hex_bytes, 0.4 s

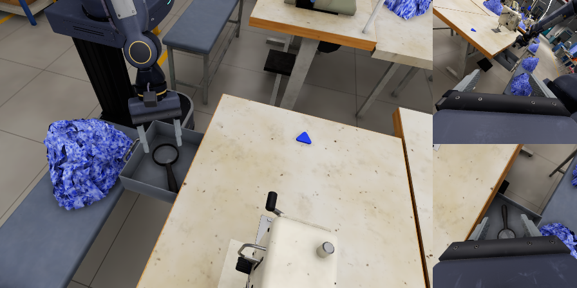R -106 517 385, 12 91 -40, -96 0 -29, 70. L 7 369 988, -3 32 -95, -90 -42 -11, 110. Camera 1342, 4 80 60, 100 -5 0

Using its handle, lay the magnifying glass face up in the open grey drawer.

7FB8027DE8008008005D2800800801800800800000
